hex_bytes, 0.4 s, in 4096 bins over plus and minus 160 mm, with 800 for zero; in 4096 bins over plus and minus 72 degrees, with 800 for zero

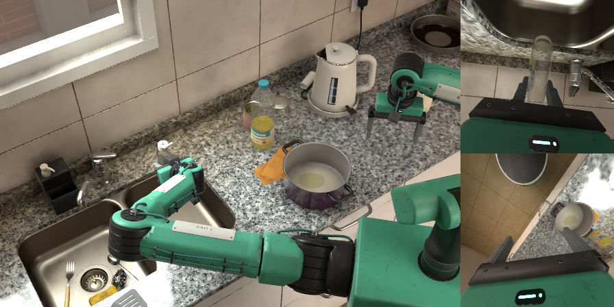R 393 1115 1116, 0 100 0, -98 0 20, 108. L -239 1367 1260, -49 47 74, -85 -5 -52, 36. Camera 2372, -2 72 69, 100 2 0

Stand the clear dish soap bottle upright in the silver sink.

800800800800800800048B68837A767FC8207B7B21
